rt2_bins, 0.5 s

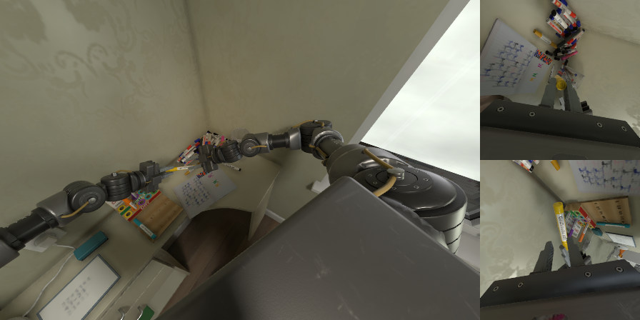R 610 -109 204, 54 72 -43, -78 23 -58, 27. L 627 -21 200, 36 -76 -54, 34 -44 83, 17. Base. Camera 114 -43 758, 54 -36 -76, -56 -83 0

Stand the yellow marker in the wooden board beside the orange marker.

0 110 175 108 132 159 89 192 113 177 128 197 116 139 255 128 128 128
